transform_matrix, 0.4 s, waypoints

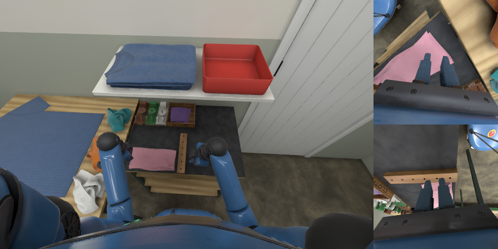R 394 -10 98, 16 37 -92, -98 0 -17, 15. L 399 315 81, 17 3 -98, 73 67 15, 23. Head 3 54. Camera 103 4 794, 58 3 -81, 5 -100 0
right matrix: 0.063 -0.985 0.161 0.394 -0.929 0.001 0.369 -0.010 -0.364 -0.173 -0.915 0.098; gripper: 0.015
left matrix: -0.660 0.731 0.172 0.399 0.745 0.667 0.026 0.315 -0.095 0.146 -0.985 0.081; gripper: 0.023
head: 0.051 0.950

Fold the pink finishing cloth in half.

right matrix: 0.052 -0.993 0.108 0.404 -0.902 0.000 0.431 -0.050 -0.428 -0.120 -0.896 0.098
left matrix: -0.836 0.535 0.121 0.409 0.537 0.843 -0.020 0.318 -0.112 0.049 -0.992 0.080
head: 0.053 0.949
